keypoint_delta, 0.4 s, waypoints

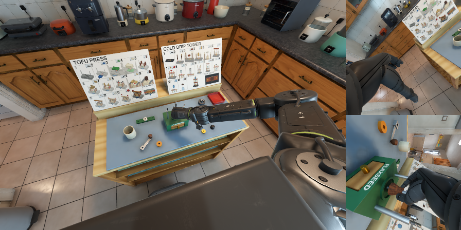R 17 555 413, -15 64 75, -98 1 -20, 6, tips 13 26 104, 13 53 105, 6 36 57, -8 34 52, -18 34 47. L -546 278 45, 0 100 0, 29 0 -96, 81, tips 13 10 103, 18 -89 104, 3 -89 105, -11 -90 102, -24 -88 86. Base. Head -17 54. Camera 1464, 0 81 58, 100 0 0

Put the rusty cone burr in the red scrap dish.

R500415500493499499505499501t501517494i503485494m500500496r500500497l500500497 L500500500 B500500500
